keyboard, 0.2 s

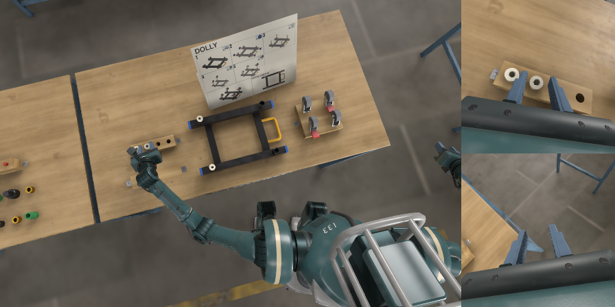R 768 930 185, 26 73 63, 93 0 -38, 38. L -357 1083 222, -27 67 69, 93 0 37, 37. Base. Camera 1990, 0 98 17, 100 0 0

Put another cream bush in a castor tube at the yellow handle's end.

L> a1 f7 w2
